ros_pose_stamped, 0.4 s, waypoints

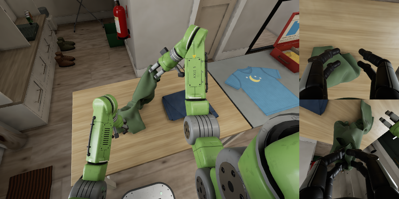R 594 -171 1169, 34 44 -83, -60 78 16, 0, tips 19 -12 146, 18 0 139, -18 8 144, -18 -8 143. L 448 71 934, 0 -1 -100, -10 99 -1, 46, tips 18 31 147, 18 -31 147, -18 -31 147, -18 31 147. Base. Camera 105 -19 1651, 57 -15 -81, -25 -97 0
right_pose: {position: {x: 0.5944, y: -0.1709, z: 1.1690}, orientation: {x: -0.287, y: 0.913, z: 0.165, w: 0.240}}
right_gripper: {position: 0.0000}
right_thumb: {thumb_x: 0.0192, thumb_y: -0.0119, thumb_z: 0.1458}
right_index: {index_x: 0.0184, index_y: -0.0001, index_z: 0.1388}
right_middle: {middle_x: -0.0184, middle_y: 0.0081, middle_z: 0.1444}
right_ring: {ring_x: -0.0184, ring_y: -0.0081, ring_z: 0.1435}
left_pose: {position: {x: 0.4484, y: 0.0707, z: 0.9339}, orientation: {x: -0.052, y: 0.999, z: -0.004, w: 0.001}}
left_gripper: {position: 0.0457}
left_thumb: {thumb_x: 0.0184, thumb_y: 0.0311, thumb_z: 0.1467}
left_index: {index_x: 0.0184, index_y: -0.0306, index_z: 0.1468}
left_middle: {middle_x: -0.0184, middle_y: -0.0306, middle_z: 0.1468}
left_ring: {ring_x: -0.0184, ring_y: 0.0308, ring_z: 0.1466}
base: {forward: 0.0000, left: 0.0000, turn_left: 0.000}

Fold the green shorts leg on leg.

right_pose: {position: {x: 0.5891, y: -0.1689, z: 1.2178}, orientation: {x: -0.287, y: 0.907, z: 0.150, w: 0.268}}
right_thumb: {thumb_x: 0.0183, thumb_y: 0.0197, thumb_z: 0.1250}
right_index: {index_x: 0.0184, index_y: -0.0302, index_z: 0.1177}
right_middle: {middle_x: -0.0184, middle_y: -0.0331, middle_z: 0.1121}
right_ring: {ring_x: -0.0184, ring_y: 0.0311, ring_z: 0.1143}
left_pose: {position: {x: 0.4479, y: 0.1156, z: 0.9433}, orientation: {x: -0.078, y: 0.997, z: 0.000, w: -0.002}}
left_gripper: {position: 0.0459}
left_thumb: {thumb_x: 0.0184, thumb_y: 0.0314, thumb_z: 0.1468}
left_index: {index_x: 0.0184, index_y: -0.0309, index_z: 0.1468}
left_middle: {middle_x: -0.0184, middle_y: -0.0309, middle_z: 0.1468}
left_ring: {ring_x: -0.0184, ring_y: 0.0314, ring_z: 0.1468}
base: {forward: 0.0001, left: 0.0000, turn_left: 0.000}
